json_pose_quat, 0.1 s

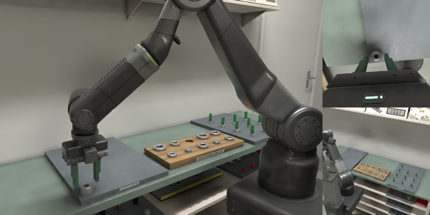R 429 422 59, 14 -1 -99, -9 -100 0, 48. Base. Camera -213 694 420, 74 -64 -23, -65 -76 0
{"arm": {"position": [0.429, 0.422, 0.059], "rotation": [0.003, 0.996, -0.047, 0.069], "gripper": 0.048}, "base": [0.000, 0.000, 0.000]}

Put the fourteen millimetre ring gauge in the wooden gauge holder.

{"arm": {"position": [0.428, 0.422, 0.047], "rotation": [0.003, 0.996, -0.047, 0.070]}}
